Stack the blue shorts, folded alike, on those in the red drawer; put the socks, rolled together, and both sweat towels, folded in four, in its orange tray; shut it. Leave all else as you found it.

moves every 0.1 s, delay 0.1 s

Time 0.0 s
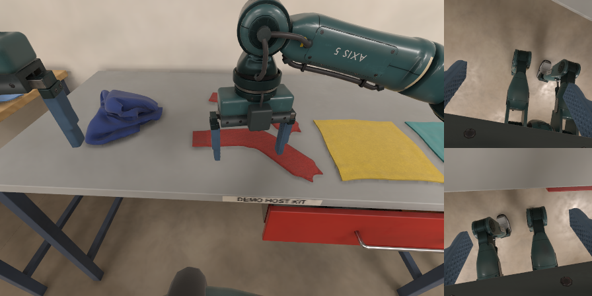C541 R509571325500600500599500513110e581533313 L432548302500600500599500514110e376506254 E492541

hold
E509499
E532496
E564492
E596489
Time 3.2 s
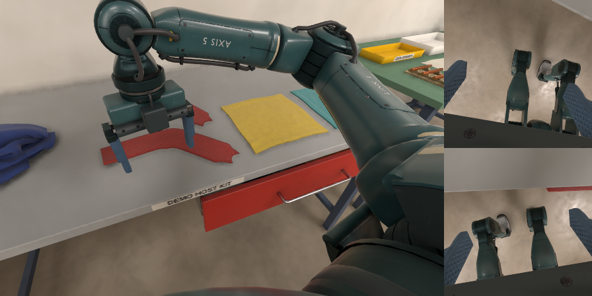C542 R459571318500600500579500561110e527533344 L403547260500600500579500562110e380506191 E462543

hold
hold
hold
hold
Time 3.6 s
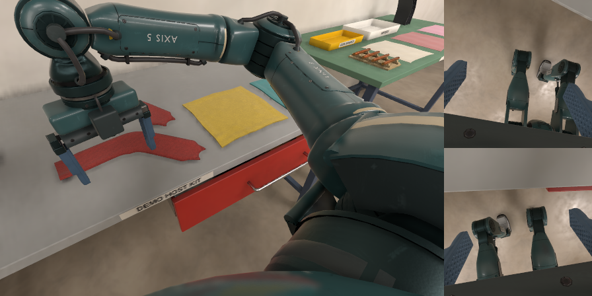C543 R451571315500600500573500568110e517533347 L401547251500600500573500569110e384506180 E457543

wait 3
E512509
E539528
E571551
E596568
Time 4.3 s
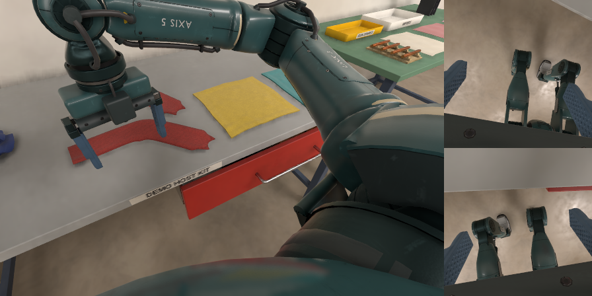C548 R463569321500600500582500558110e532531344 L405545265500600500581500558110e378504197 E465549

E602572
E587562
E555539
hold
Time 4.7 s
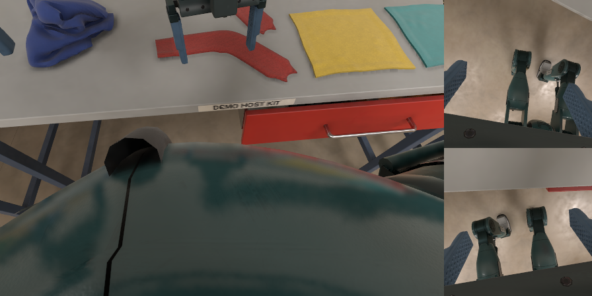C564 R500564331500600500597500523110e573526326 L425540301500600500597500523110e375499249 E487565

hold
hold
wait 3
E501498
E508482
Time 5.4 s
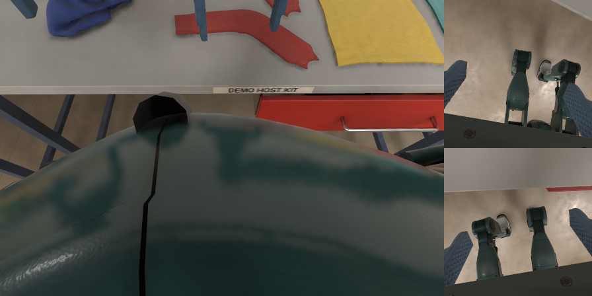C565 R504563331500600500598500519110e576525324 L427540304500600500598500520110e375498253 E489566

E520454
E532426
E538414
E534424
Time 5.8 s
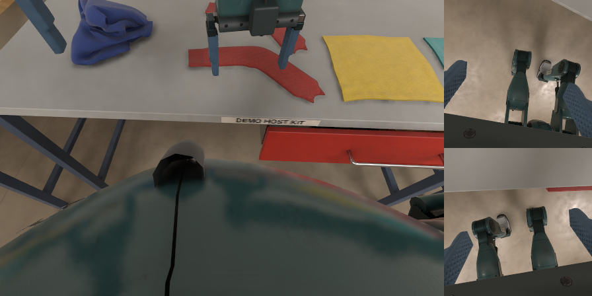C553 R513567327500600500599500510110e584529313 L434543307500600500599500511110e377502261 E494554

E522452
hold
hold
hold
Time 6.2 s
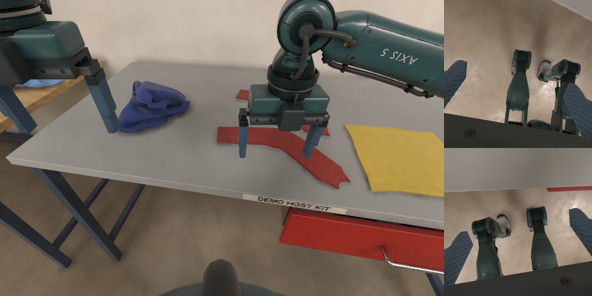C541 R522571322500600500600500500110e592533301 L442548310500600500600500501110e381506270 E500542

hold
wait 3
B500498500
B501495499
B502492498
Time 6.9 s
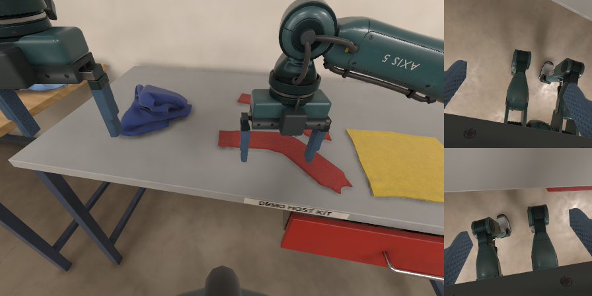C541 R522571322500600500600500500110e593533301 L442548310500600500600500501110e382506271 E500541

B502489497
B503486496
B503483496
B504481495
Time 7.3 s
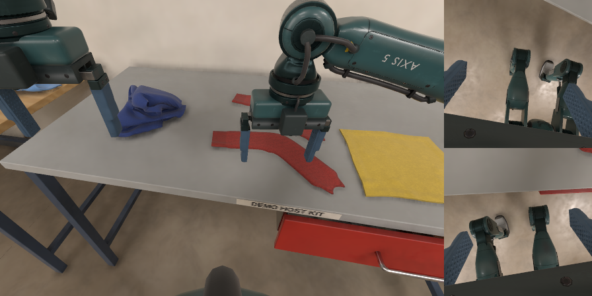C541 R522571322500600500600500500110e593533301 L442548310500600500600500501110e382506271 E500541

B504478495
B505475494
B505473493
B506471493
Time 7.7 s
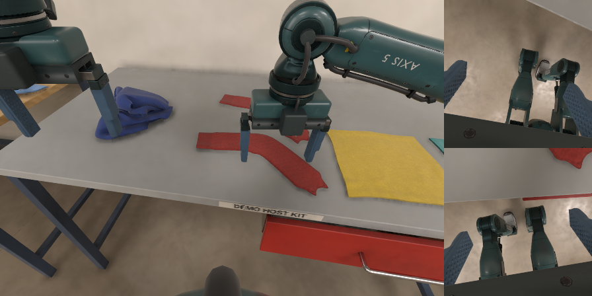C541 R522571322500600500600500500110e594533301 L442548310500600500600500501110e383506271 E500541

B506469493
B506467492
B506466491
B507465491
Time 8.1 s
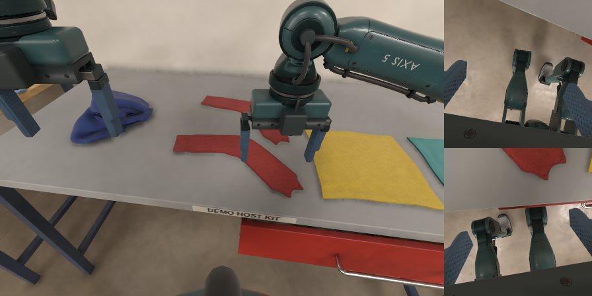C541 R522571322500600500600500500110e594533301 L442548310500600500600500501110e383506271 E500541

B507463491
B508462491
B508462491
B507462490
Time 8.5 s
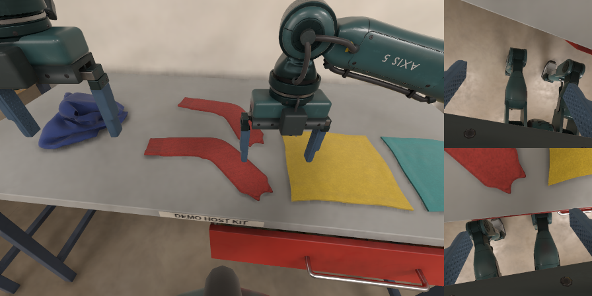C541 R522571322500600500600500500110e594533301 L442548310500600500600500501110e383506271 E500541

B507461490
B507462491
B507462491
B507463491
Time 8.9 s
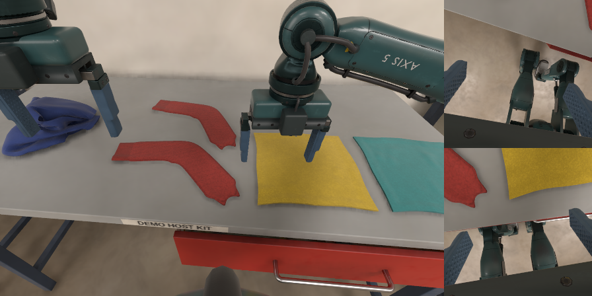C541 R522571322500600500600500500110e594533301 L442548310500600500600500501110e383506271 E500541

B507464491
B507465491
B507466491
B506468492
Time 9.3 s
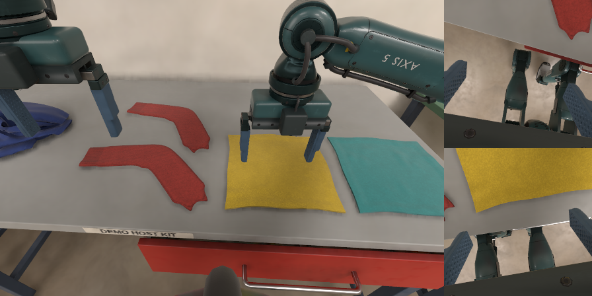C541 R522571322500600500600500500110e594533301 L442548310500600500600500501110e383506271 E500541

B506470493
B505472493
B505474493
B505476494
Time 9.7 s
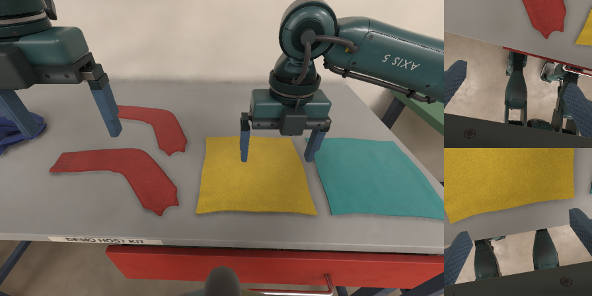C541 R522571322500600500600500500110e593533301 L442548310500600500600500501110e383506271 E500541

B504479495
B503482496
B503485496
B503487497
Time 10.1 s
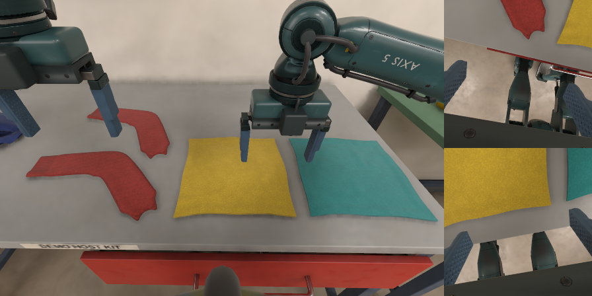C541 R522571322500600500600500500110e593533301 L442548310500600500600500501110e382506271 E500541

B502490498
B501494499
B501497499
hold
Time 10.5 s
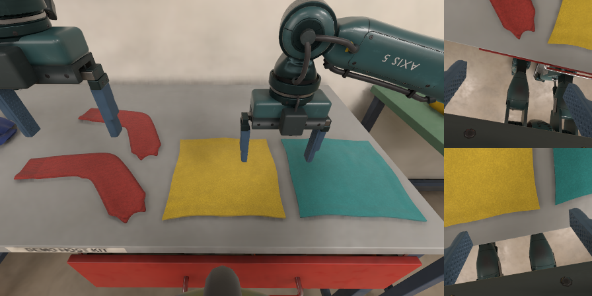C541 R522571322500600500600500500110e592533301 L442548310500600500600500501110e381506271 E500541

hold
hold
R500499500
R500495500e500495500 L500495500e500495500
R500487500e500487500 L500487500e500487500
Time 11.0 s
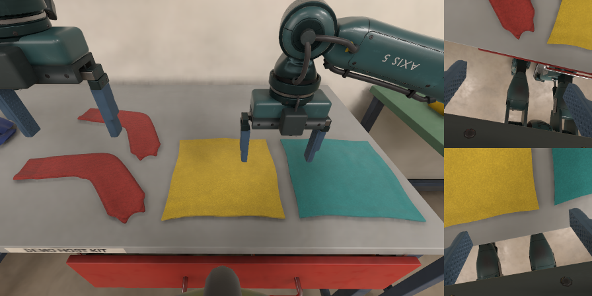C541 R522571322500600500600500500110e592533301 L442548310500600500600500501110e381506270 E500541

R500481500e500481500 L500481500e500481500
R500482500e500481500 L500482500e500481500
R500488500e500487500 L500487500e500486500
hold
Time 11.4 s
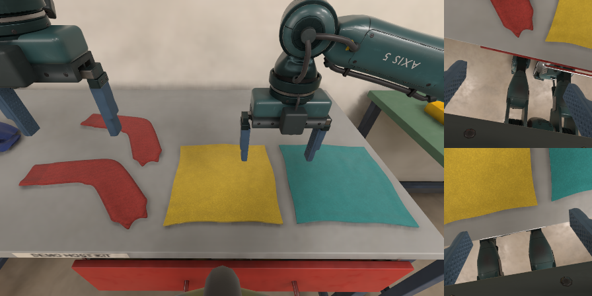C541 R522571322500600500600500500110e592533301 L442548310500600500600500501110e381506270 E500541

R500499500
hold
hold
hold
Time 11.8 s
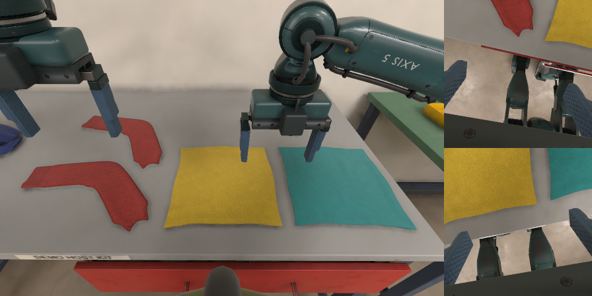C541 R522571322500600500600500500110e592533301 L442548310500600500600500501110e381506270 E500541

R500506514500500500460 L510511518500500500460
R501512528500500500460 L520523537500500500460
R502515533500500500460 L523528544500500500460
R501514530500500500460 L522526541500500500460
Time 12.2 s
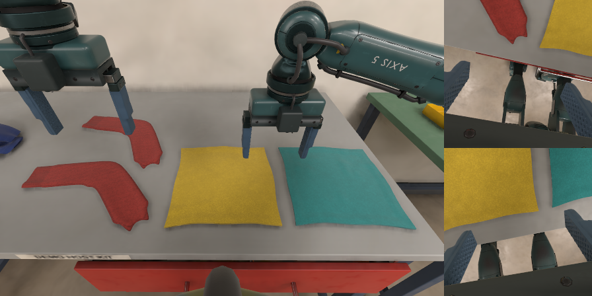C541 R523575330500600499600500500091e590536303 L447554321500600500600500501095e388507280 E500541

R500513528501500500460 L520526538501500499460e526504527
R500514529501500500462 L519527537501500499460
R501514527 L518525535501500500468
R500514526 L518525534
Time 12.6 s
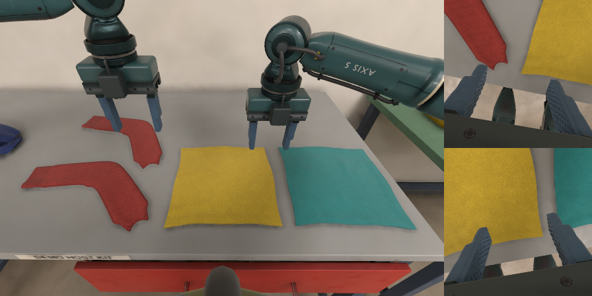C541 R523581343500600500600500500055e585538305 L456566337500600499600500501059e400510292 E500541

R501514525 L517525532
R500514523 L516525531
R500515522 L514525529
R501515521 L513525527e524514515
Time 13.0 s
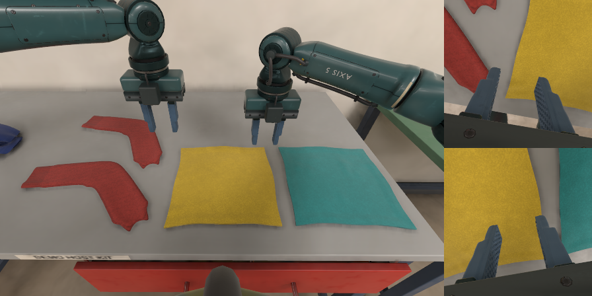C541 R523587354500600500600500500039e580541307 L463576351499600500600501501040e411517301 E500541

R500515520 L511524525501501499500e522512512
R500515519 L510524523
R500515518 L508524520
R500515517 L507524519
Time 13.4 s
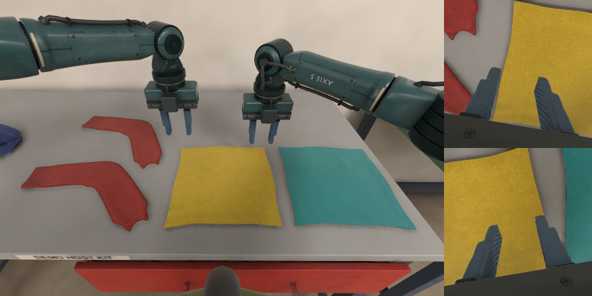C541 R523594363500600500600500500039e574544309 L467587362500600500600500500040e421524306 E500541

R500515515 L506523517
R500516514 L506523515
R500516513 L505523514
R500516513 L504522513
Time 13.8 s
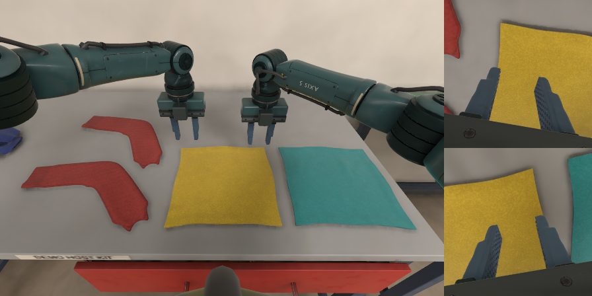C541 R523601369500600500600500500039e568547310 L470598369500600500600500500040e429532310 E500541

R500516512 L504522512
R500517510 L504522511
R500517509 L503522509500500500500
R500516508 L501520507
